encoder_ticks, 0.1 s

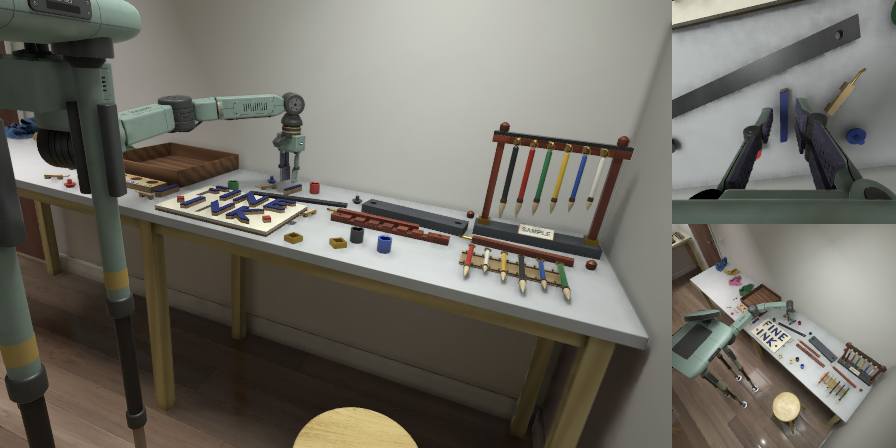R joints 3 96 86 59 87 96 143, 780 -353 865, 0 0 -100, 43 91 0, 28. Torso joints 617. Base. Camera -609 -654 1243, 93 8 -36, 12 -99 8
2078,3135,3031,2723,3037,3137,3673,28,617,0,0,2048

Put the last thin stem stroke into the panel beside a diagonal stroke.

2077,3131,3033,2725,3039,3132,3673,28,617,0,0,2048
